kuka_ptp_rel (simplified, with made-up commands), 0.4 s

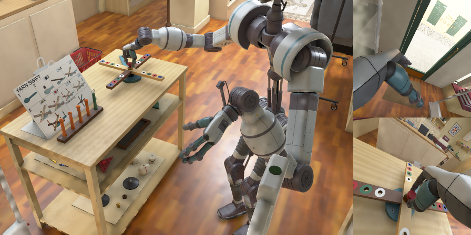R joints -4 53 25 103 22 -83 59, 481 -769 107, 2 -3 -100, 42 -91 4, 15, tips 20 33 153, 24 82 154, 9 54 81. L joints 28 31 6 137 18 -97 95, 619 341 383, 70 -44 -57, -47 -88 10, 119, tips 21 14 152, 30 -130 154, 6 -130 154. Torso joints 560. Base. Camera 1030 1157 1182, -33 -72 -61, -91 41 1

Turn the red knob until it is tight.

R: PTP_REL {A1 13.57, A2 1.69, A3 -13.90, A4 -7.07, A5 -5.46, A6 -21.84, A7 28.94}
R: GRIP(0.1)
R: SET_thumb({thumb_x 0.4, thumb_y -1.3, thumb_z 0.5})
R: SET_middle({middle_x -0.5, middle_y 0.6, middle_z -1.1})
L: PTP_REL {A1 -0.60, A2 -0.07, A3 0.01, A4 -0.15, A5 -0.10, A6 0.30, A7 -0.06}
SET_torso({t1 1.9})
